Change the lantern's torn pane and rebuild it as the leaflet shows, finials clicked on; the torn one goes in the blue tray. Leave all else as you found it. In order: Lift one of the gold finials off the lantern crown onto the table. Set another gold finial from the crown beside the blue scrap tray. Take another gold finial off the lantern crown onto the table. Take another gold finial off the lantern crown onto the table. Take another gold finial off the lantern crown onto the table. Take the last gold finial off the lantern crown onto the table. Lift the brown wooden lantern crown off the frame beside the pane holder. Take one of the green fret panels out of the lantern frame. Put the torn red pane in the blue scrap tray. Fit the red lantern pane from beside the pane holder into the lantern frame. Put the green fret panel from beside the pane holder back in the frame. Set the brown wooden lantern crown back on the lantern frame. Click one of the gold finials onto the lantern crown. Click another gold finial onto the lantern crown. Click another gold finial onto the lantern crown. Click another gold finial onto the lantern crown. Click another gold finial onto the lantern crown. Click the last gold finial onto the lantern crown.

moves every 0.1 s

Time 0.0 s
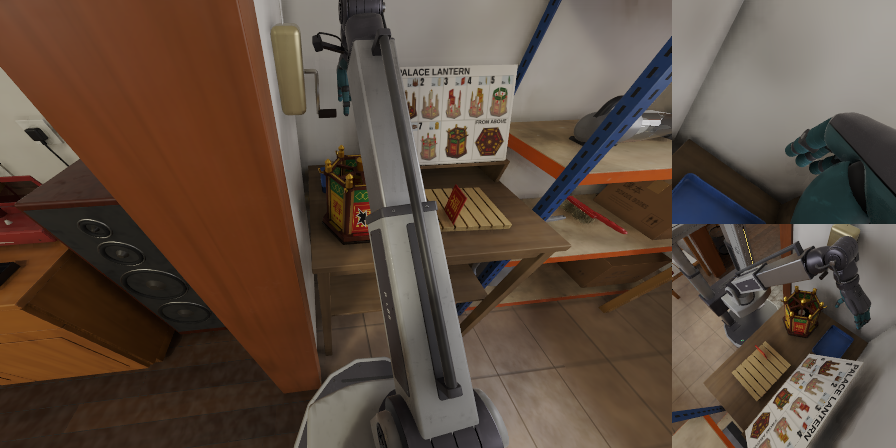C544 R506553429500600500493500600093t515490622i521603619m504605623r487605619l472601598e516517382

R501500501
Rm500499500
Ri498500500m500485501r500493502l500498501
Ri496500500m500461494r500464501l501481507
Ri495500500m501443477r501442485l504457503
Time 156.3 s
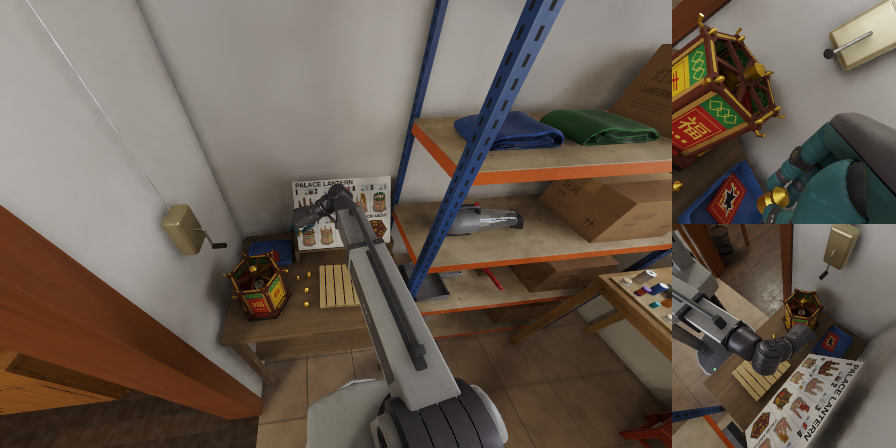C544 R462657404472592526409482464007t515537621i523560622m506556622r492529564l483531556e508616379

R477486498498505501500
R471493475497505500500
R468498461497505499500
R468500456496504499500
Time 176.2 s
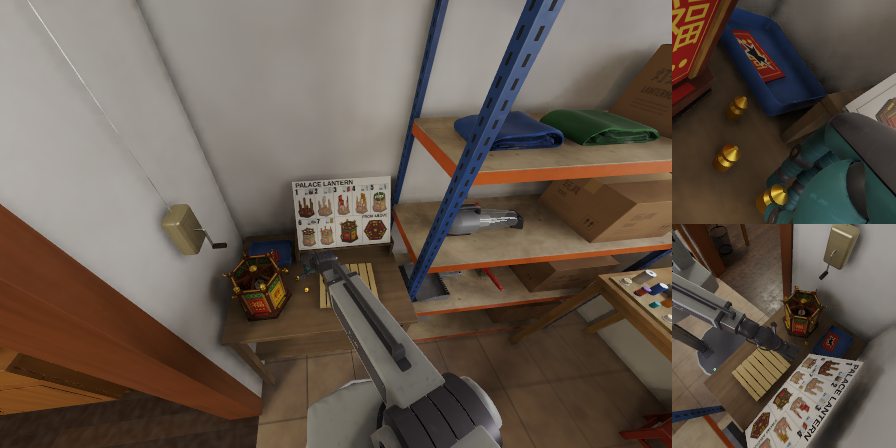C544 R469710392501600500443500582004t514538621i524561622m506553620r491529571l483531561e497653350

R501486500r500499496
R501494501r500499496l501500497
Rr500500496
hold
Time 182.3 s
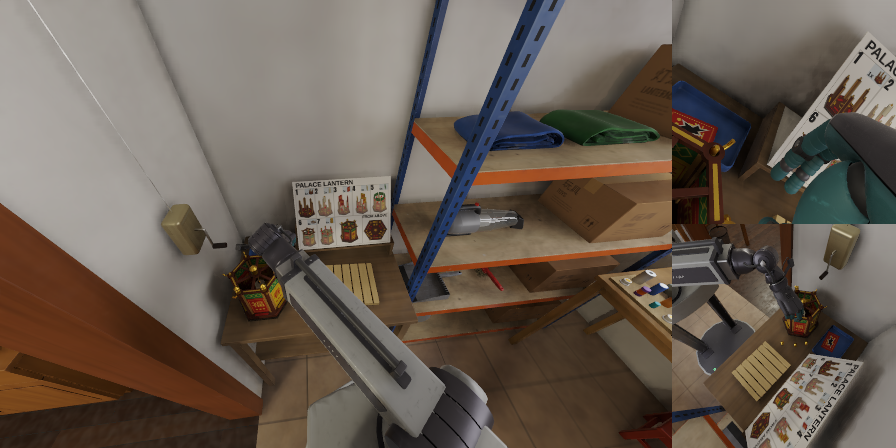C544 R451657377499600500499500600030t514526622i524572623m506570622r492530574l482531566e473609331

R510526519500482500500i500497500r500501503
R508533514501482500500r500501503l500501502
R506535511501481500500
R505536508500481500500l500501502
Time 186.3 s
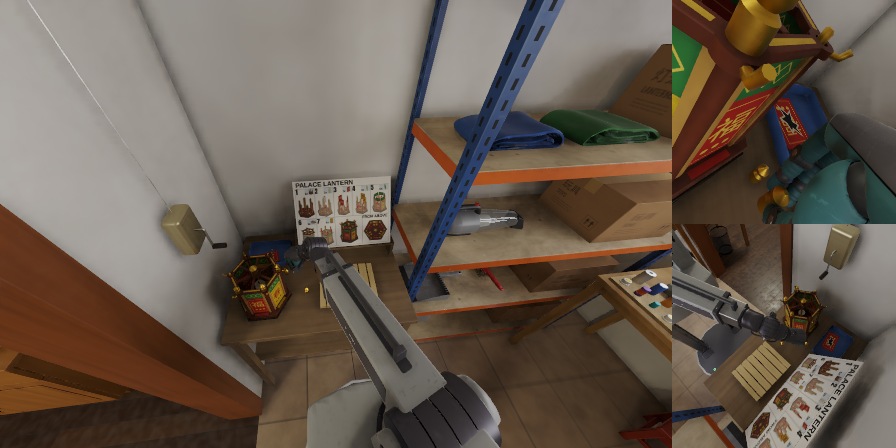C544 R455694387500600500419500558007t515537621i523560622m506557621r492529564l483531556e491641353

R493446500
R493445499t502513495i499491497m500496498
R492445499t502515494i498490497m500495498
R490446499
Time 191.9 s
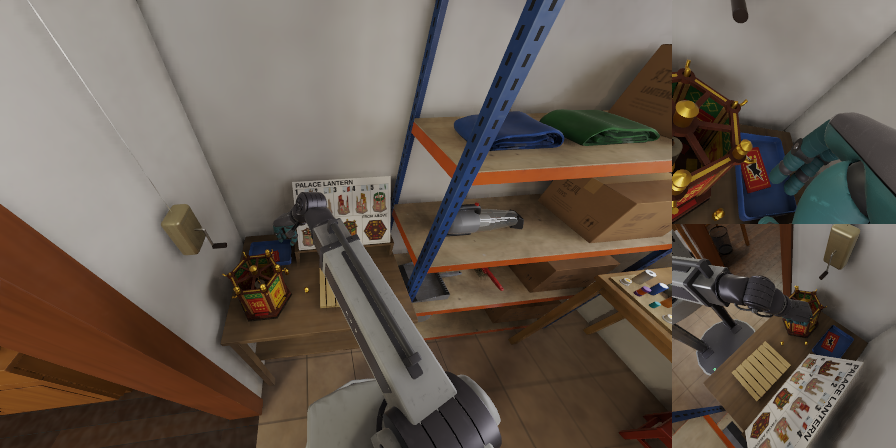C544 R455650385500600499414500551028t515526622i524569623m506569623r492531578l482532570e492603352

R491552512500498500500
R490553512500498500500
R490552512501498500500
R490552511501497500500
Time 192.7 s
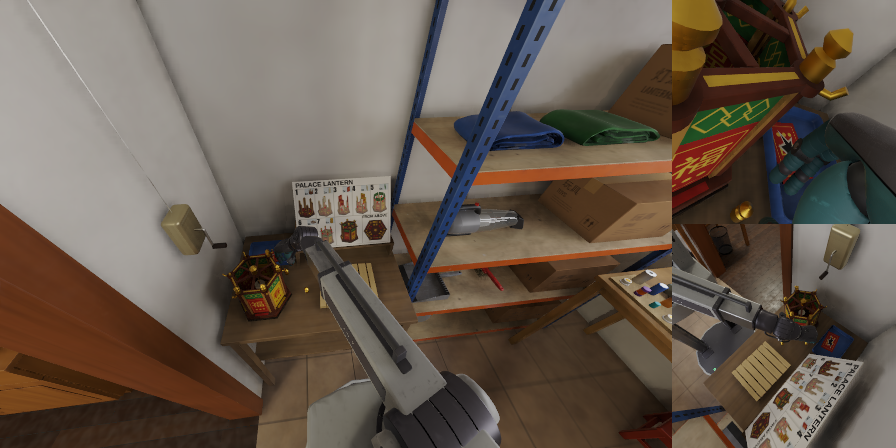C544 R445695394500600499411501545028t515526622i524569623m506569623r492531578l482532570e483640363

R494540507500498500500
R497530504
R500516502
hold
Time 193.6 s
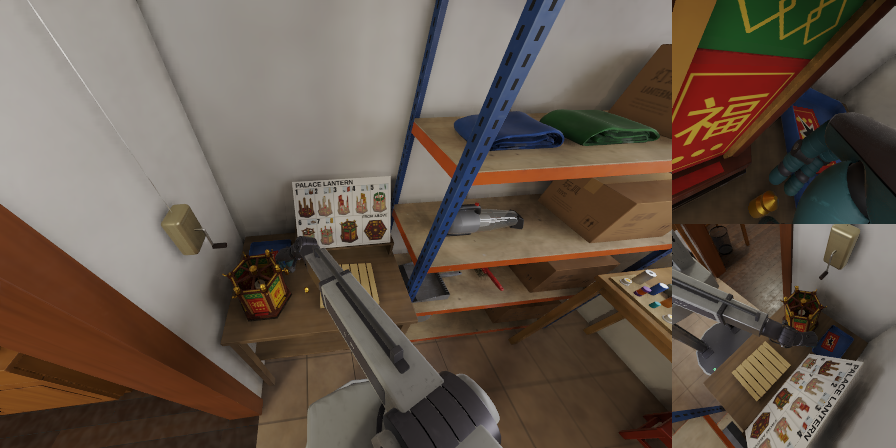C544 R443712396500600500409500542025t515527622i524567623m506567623r492531578l482532570e482654366

R500510502t500510500i500494499m500495500
R501505501t500504500i500496499m500495500
R501502500t500503500m500496500
R501500500t501502499i499502500m500499499
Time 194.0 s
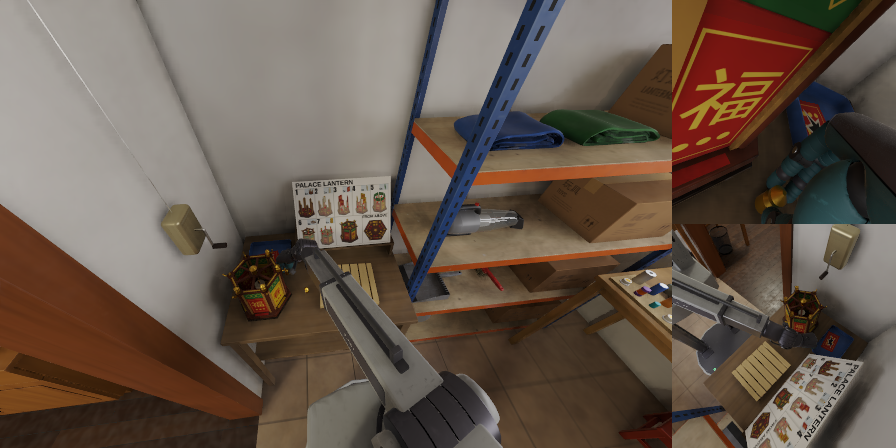C544 R443714396500600500409499542012t515534622i524561622m506561623r492531578l482532570e481657367

Rt501509497i499498500m500497498r500499497l501500498
Rt502515494i499494499m500494497r500499496l502499496
Rt502515494i499491498m500493497r500499496
R501497501t502514494i498488497m500494498r500499496l502499496
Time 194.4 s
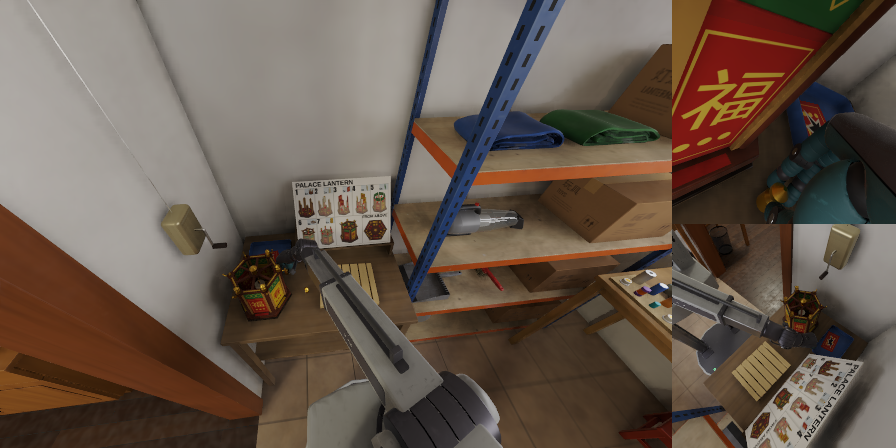C544 R443714396500600500409499542006t515539620i524563623m506556621r492531576l483531567e481657367

R501493501r500499496l501499496
R501485500t502511496i498490497m500498499r500499496l501499496
R501481500t502508497i499492498m500499500r500499496l501499496
R501486501r500499496l501500497
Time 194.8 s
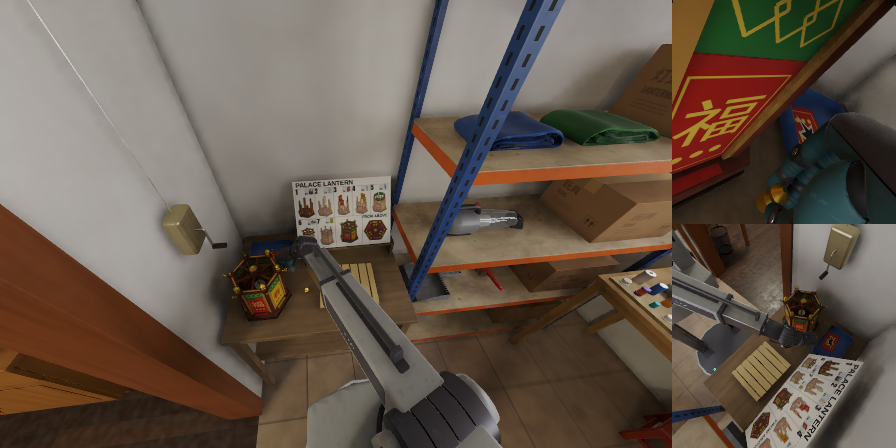C544 R443710396500600500409499542005t514538621i524562623m506555620r492529571l484530562e482652366

R501495501t502509497r500499496l501500497
Ri498491498r500499496
Rt502510497r500499496l500501498
R500497501
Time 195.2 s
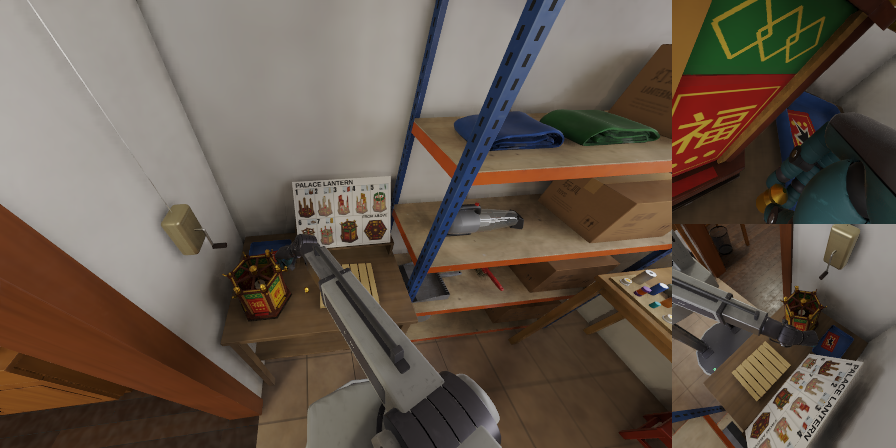C544 R443708396500600500409499542005t514538621i524562623m506555621r492528567l484530559e482651366

R499486501500497500500
R497473502500495500500t503509497i499494499r499501498
R493460504500493500500t503508497i499495499
R490451505500491500500m500500501r500501498
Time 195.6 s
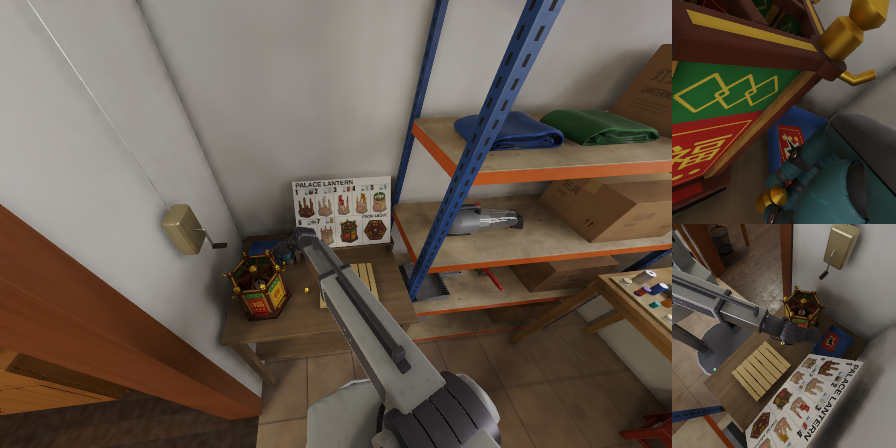C544 R441697397500600501407500537006t514537622i524561623m506555621r492528565l483531557e480642368

R488447506499490500500r500501497
R487447506499490500500i499494498
R486447506500490500500m500499499
R485447506500489500500
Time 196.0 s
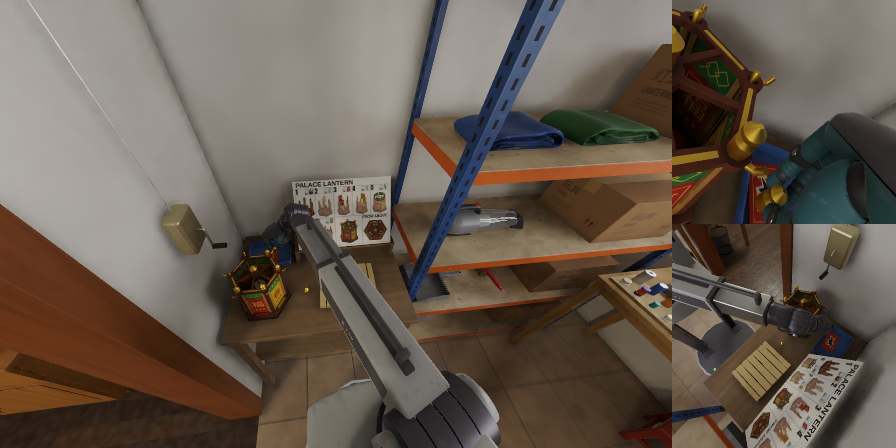C544 R436678399500600500403500524006t515538621i524562623m506555622r492529564l483531557e476623374

R481449504499489500500t502510497i498491498m500498499
R476453501499490500500t502514494i498489497m500496498
R468467491500490501500t503515494i498488497m499495498
R463483480500490501500m499496498
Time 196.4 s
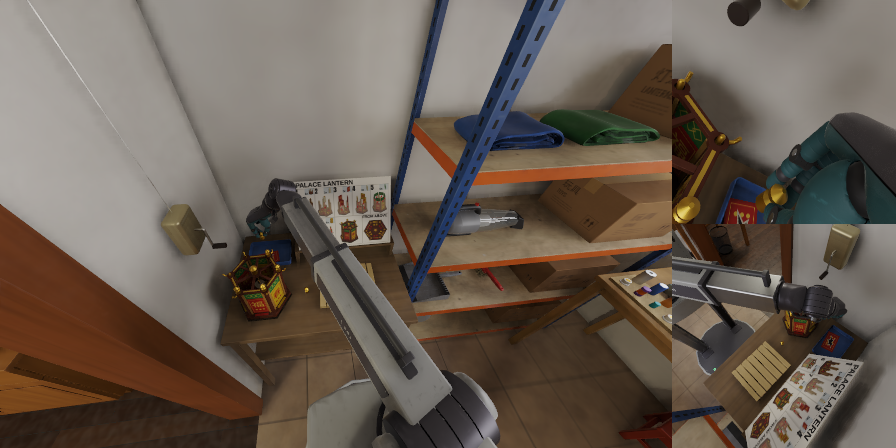C544 R425656398500600501400500507004t515538621i524561623m506554621r492529564l483531557e466607378

R466495467499490500500t503511496i498490497m500499499
R476502462499491500500t503508497i498493498m500501500
R487511471500493501500m500502501
R495517486500495501500t503510497i498490498m500500501
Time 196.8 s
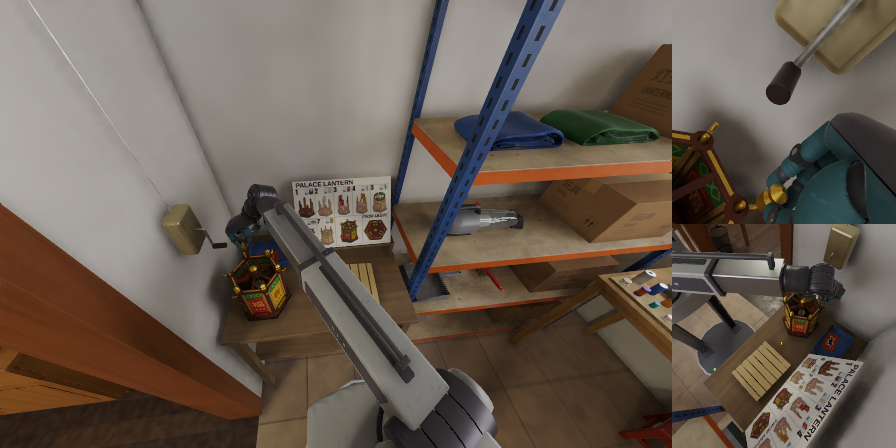C544 R414656385500600501400500494005t515538621i524562623m506554621r492529564l483531557e456608370

R499513496t503511496i498488497m500499500
Rt502512496m500498499
Rt502511496i498491498
Rt502508497i498493498m500501500
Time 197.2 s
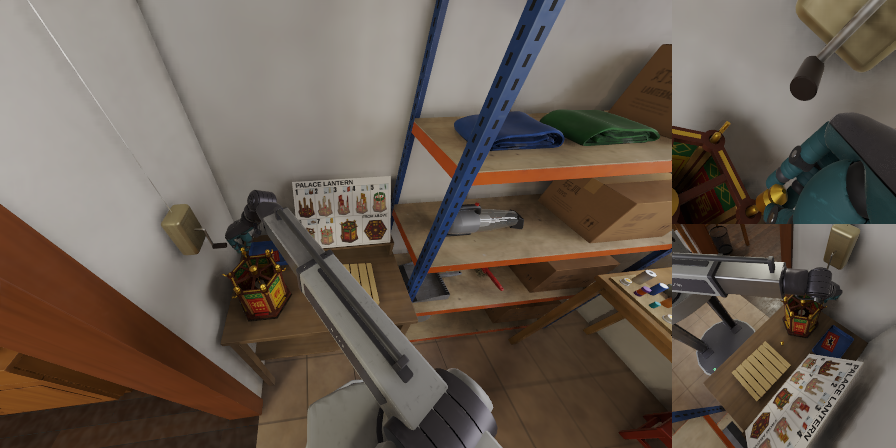C544 R413660383500600500400500492004t514538622i524561623m506553621r492529564l483531557e456611369

R501501501i498491498
R501504502499500500500t504515494i498488496m500498499r499500499
R501508503498500499500t504520491i498485495m500495498
R501509502t505521491
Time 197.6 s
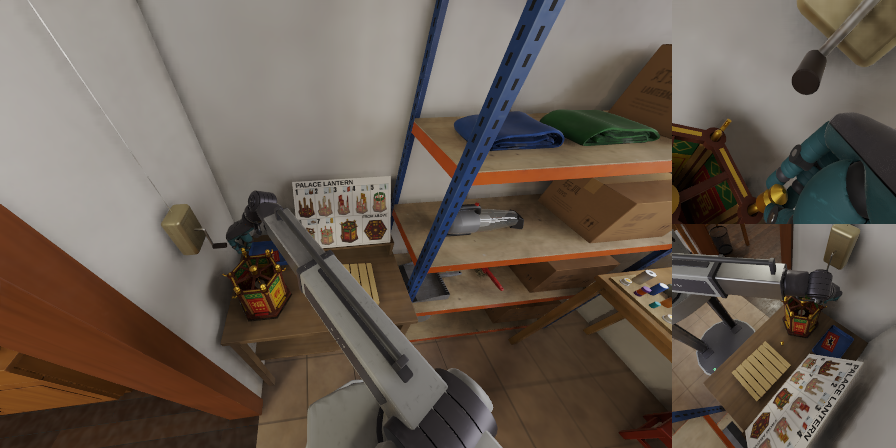C544 R413662384501600499400500492004t514538621i524561622m506553621r492529564l483531557e456612370

R501508501499500500500t505523489i497483495m500494497
R501507501t505524488i496482494m500494497r500500498
R501508501t505522489m500496498
R500508501t505520491i496485496m500498499
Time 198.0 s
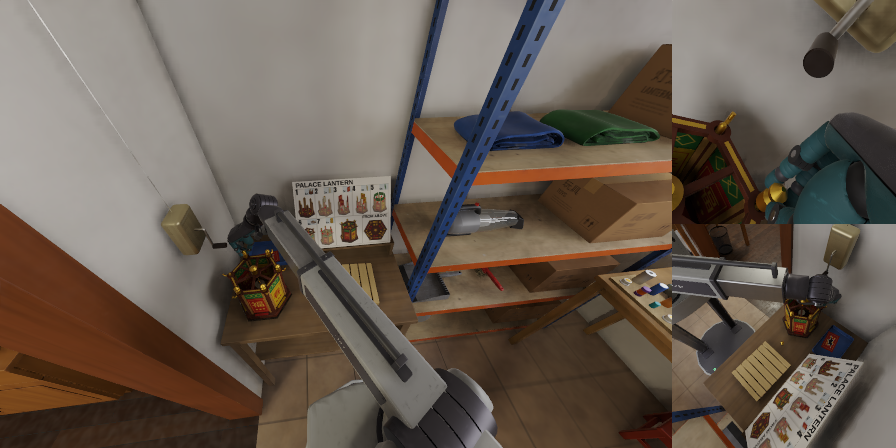C544 R413665384501600498400500492001t514540621i526561623m506551620r492529564l483531557e456615371

R501508500t505514494i496488497m500501501l501500500
R501507500t504509497i496490498m500503502
R501506500t504508497i497491498m500504502
R501507500t504509497
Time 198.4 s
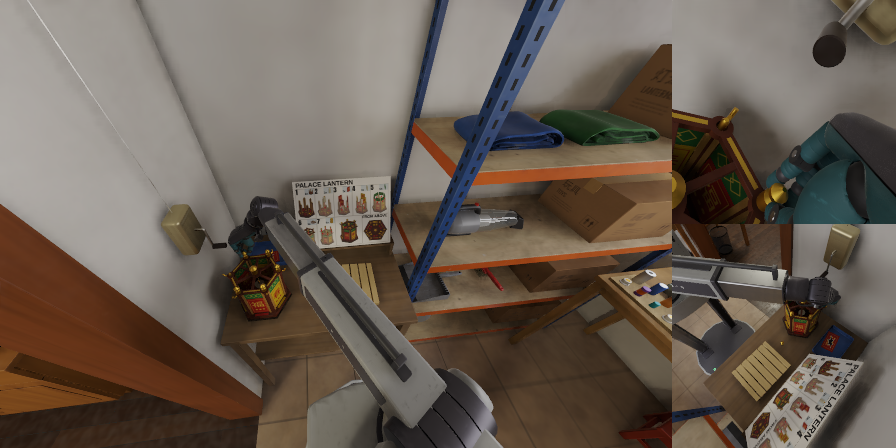C544 R413667384500600498400500492002t514539621i524562623m506550620r492529564l483531556e455617371

Rt505511496i498489497l500500501
Rt505514495i498488497m500503502
Rt505514494i497487496
R501503500i497486496
R501500500i497488496
R501498500t506516493i497483495m501502501
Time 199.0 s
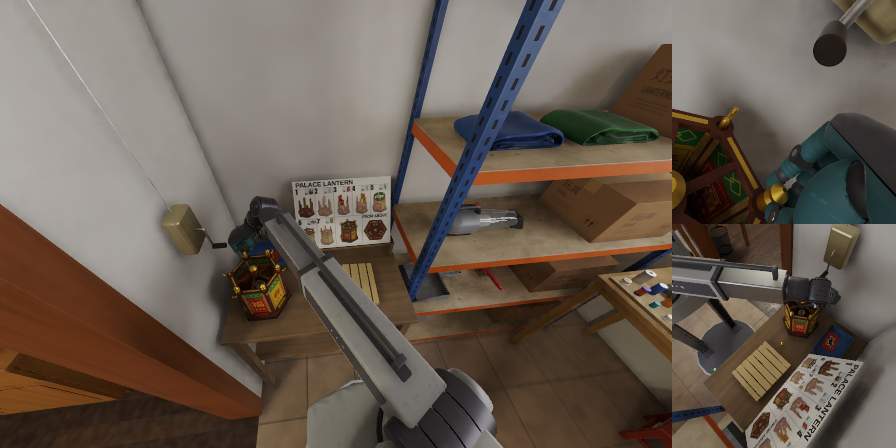C544 R413667384500600498400500492002t514539621i524562623m505551620r492529564l483531556e455617371

R502496500t506518492m500501500
Ri497482495m501500500
R502496500t506517492i497486496
Rt506516493i497487496m500501501
Rt505514494m500502501
Rt504510496i498491498r500500499
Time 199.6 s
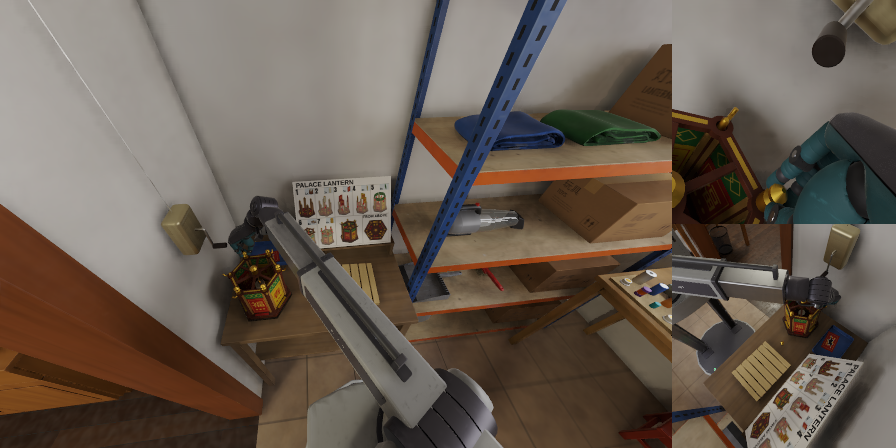C543 R416665383501600498400501492003t514539622i524562623m506552621r492529564l483531557e458614370

R501497500t502504499i500497499m500501500
Rt501500500i501500500r499500500
Rt500499500i500501500r499500500
Rm500501500r500500499
R501497500t500499499i499500500m501501500r500500499
R501494500t501497499i499502500m501503500
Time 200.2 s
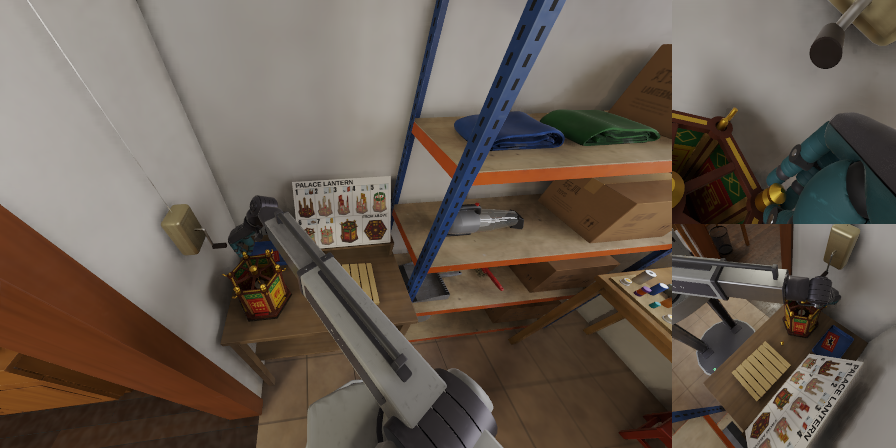C544 R413667384501600498400501492007t514537622i525564623m506553621r492529564l483531557e455616371

R501487499t501492500i499506500m501511501r500500503l500500504
R502481501t501490500i499511500m500517501r500499505l500500505
R502479510i500506500m500516501r500502509l500501510
R502482519i500501500m500507501l500501505
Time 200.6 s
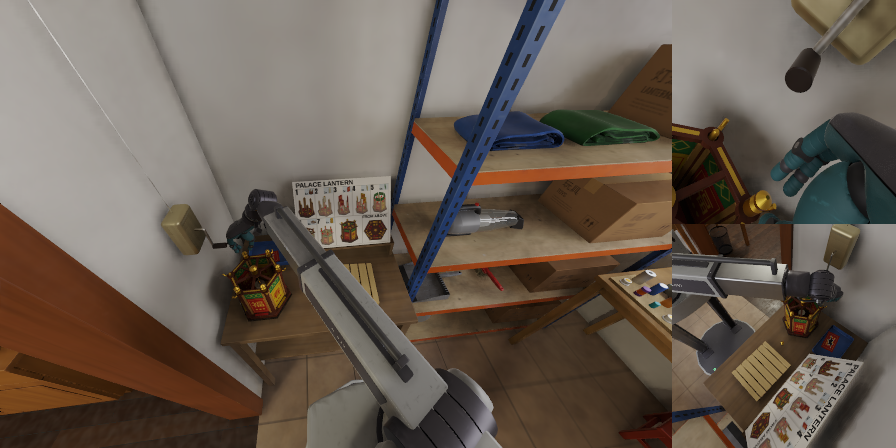C544 R413660385501600498400500492029t515527621i524573623m507569622r492528570l482531562e456610372

R502493519i500496500m500500501r499501504
R502502514t500500501r499501503l500501502
R502504508r499501504l500501505
Rl500501505
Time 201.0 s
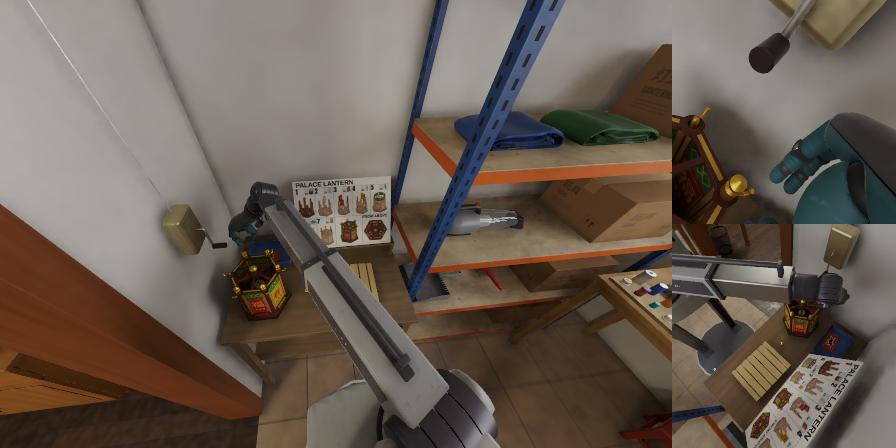C544 R414659391501600498400500492028t515526622i524569623m507569623r491531576l482532567e455609378

Rl500501502
Rl500500502
hold
Rt500496501i500505500m499497498
Rt500485502i498516500m499487493
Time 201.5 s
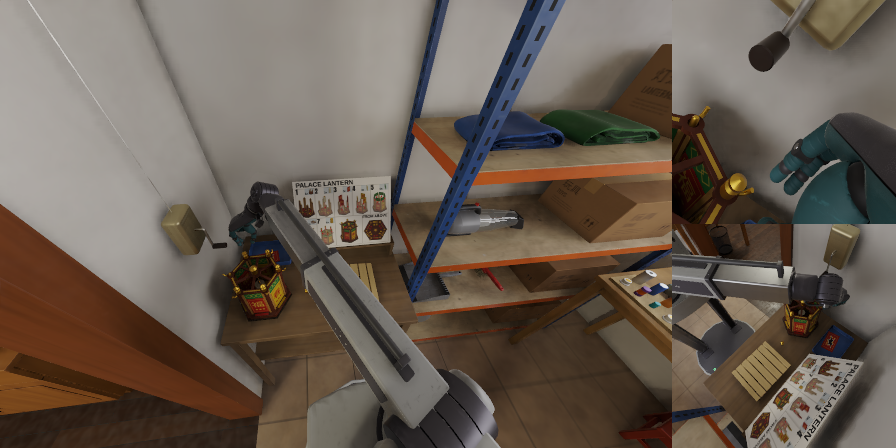C544 R414659391501600498400500492030t515524623i524572623m506567622r491531578l482532570e455609378

Rt500473501i495527497m499478481
Rt500471499i495527495m500474472
Rt500479498i494518495m501482477
Rt500488498m501492485
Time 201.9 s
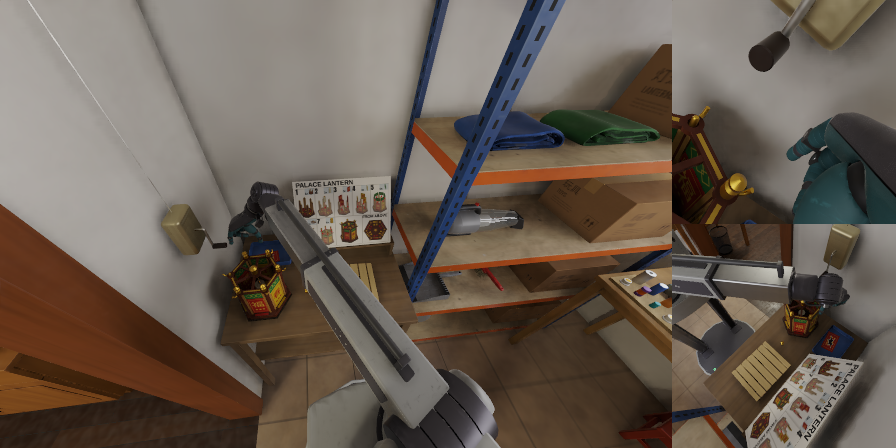C544 R414659391501600498400500492060t515495623i518600619m506541596r491531578l482532570e455609378

Rm501496491
hold
R503500502t500501500i500499501m500498497
R511500505498501500500t500505500i500496502
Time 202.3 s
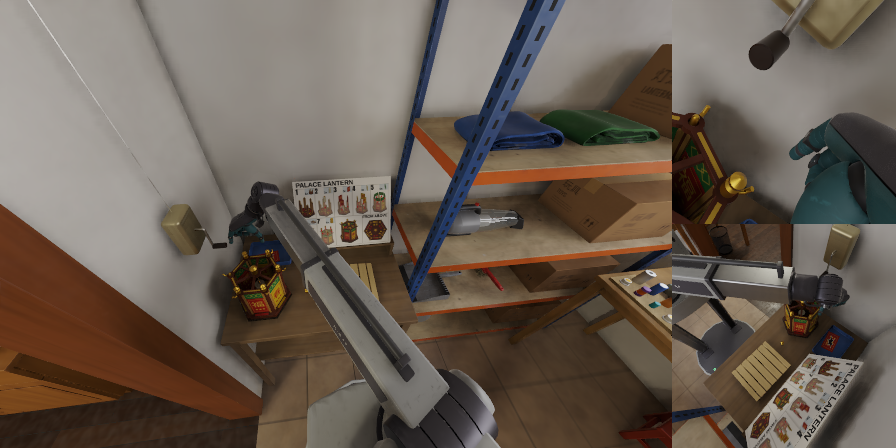C544 R414659392501600498400500492064t515491622i516603619m506536587r491531578l482532570e456609378

R522500509496502500500t500508500i500493502
R532499514495503501500t500510500i500491503
R538499517494504501500t500511500i499491502
R541500518493505501500t500511500i499493502
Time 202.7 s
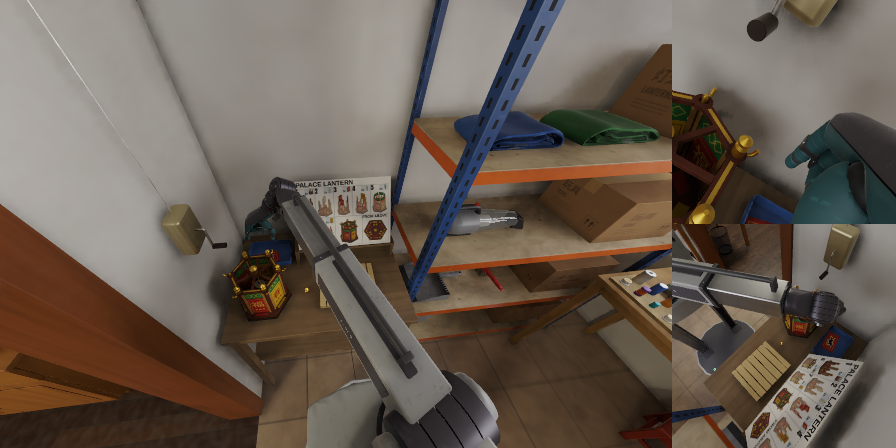C544 R428659397499600490400499497046t515503622i515592622m506536587r491531578l482532570e467610384

R542501518493505500500t500511500i500492501
R541504516493504500500t500509500i500491501
R538508511492504500500t500507500i500490501
R533515503492505501500t500505500i500490501
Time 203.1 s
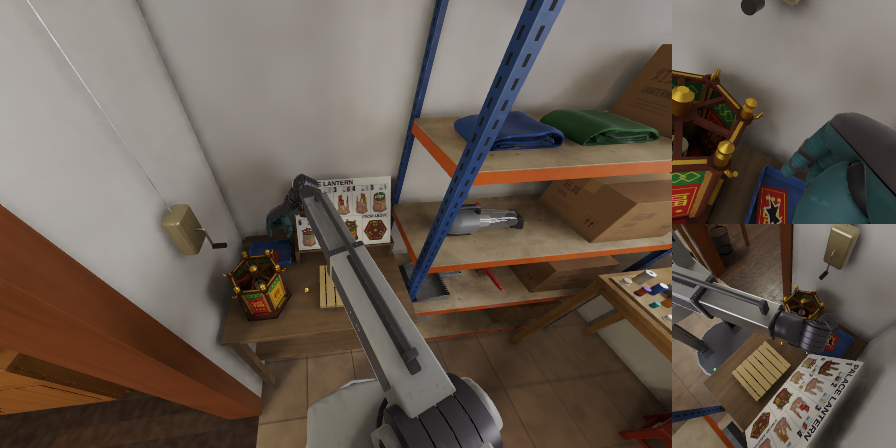C544 R444661402497598479400498504030t515514622i515581623m506536587r491531578l482532570e482613391

R529522495493505501500t500504500i500489500
R524529487493504500500t500504500
R522534483492504500500t500506500
R520536481492505500500t500507500i500496500
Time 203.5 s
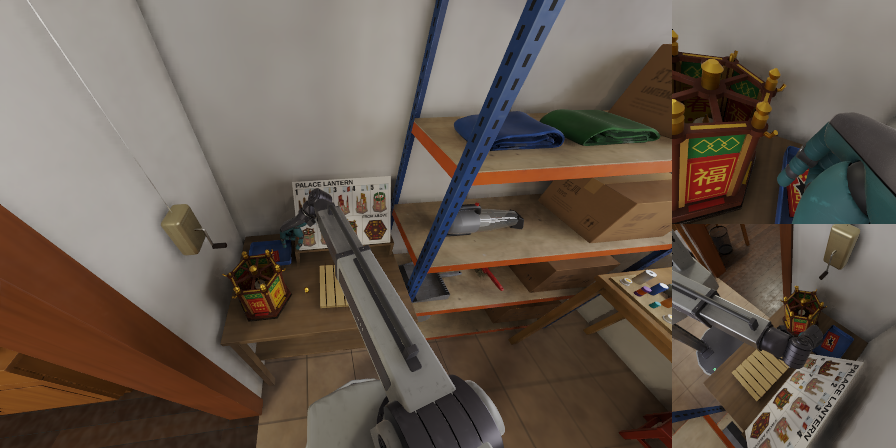C544 R453672397495595470401498510020t515519622i515572623m506536587r491531578l482532570e492624389

R520536481493505500500t500507500
R519535482493504501500t500504499i500491499m500500499r500500499
R519535482493504501500t500500499i500499500m500501500
R520536482493504500500t500501500i500499500m500501500
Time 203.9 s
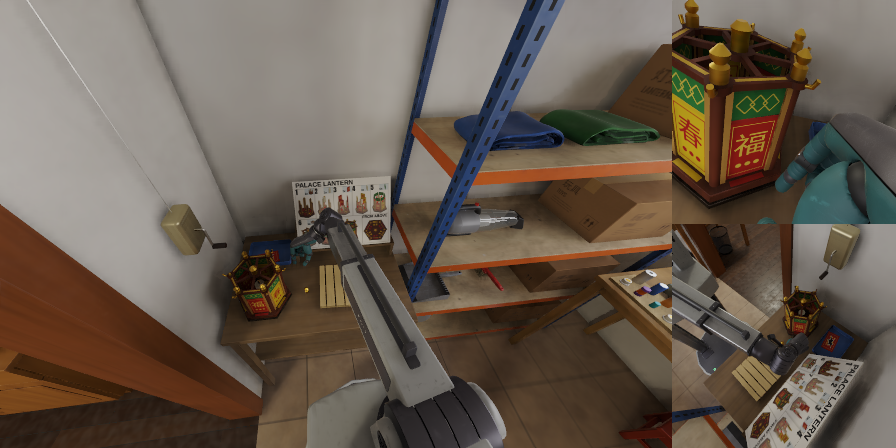C544 R461687388491592461402498518011t515525622i515565623m506536586r491531578l482532570e501639383

R519536482493504500500i500504500m500500501
R517535483493504500500
R515532486494504500500
R511528491495504500500
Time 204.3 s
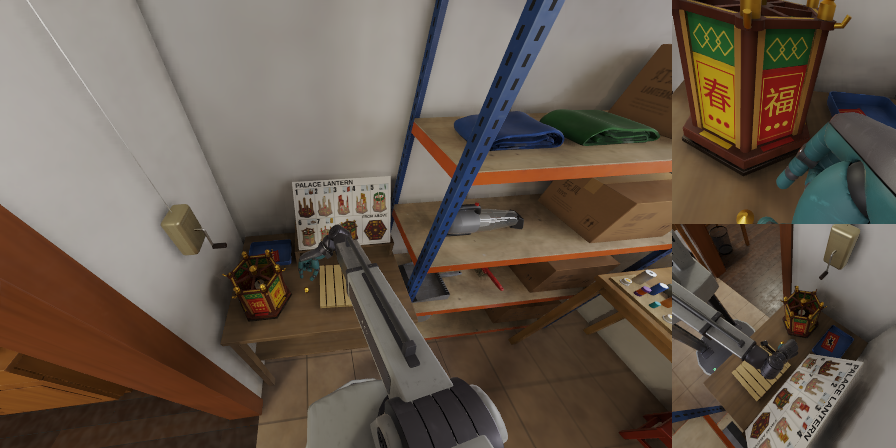C544 R468704379487587452403500525012t515526622i515569623m506537588r491531578l482532570e508653377

R507523495496503500500m500500499
R504513498
R502504500
R501500501500500500500
hold
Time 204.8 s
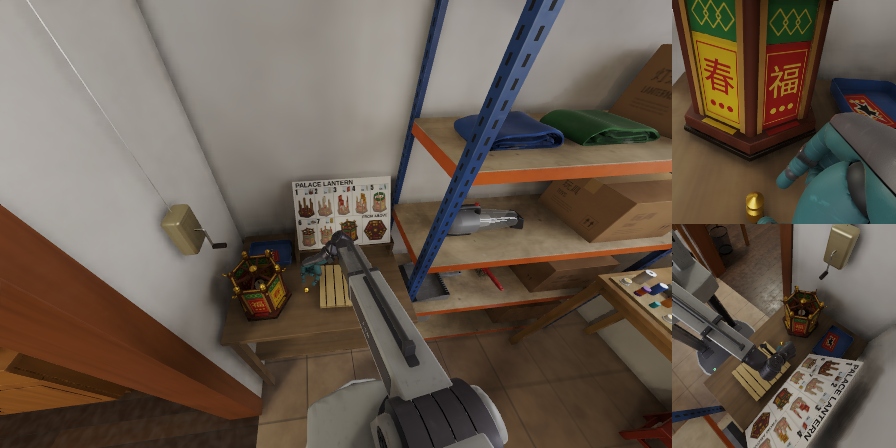C544 R469708378486585450404500527012t515526622i515569623m506537587r491531578l482532570e510659377

R500501500t500502500i500502501
R498509495t500506500i500499500
R496516490t500509500i500495500
R497515490t500505500i501491499
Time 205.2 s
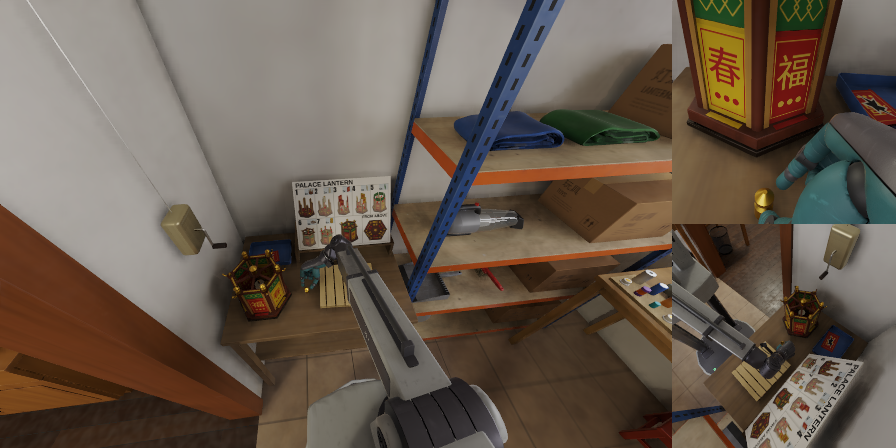C544 R468713376486585450404500527004t515532622i515567623m506537587r491531578l482532570e509662375

R498510493t500505500i501490499
R499505496t500501499i500501500
Rt500507498i500498500m500499498r500499498l501500499
Rt500508497i500496499m500498496r501499496l501499496
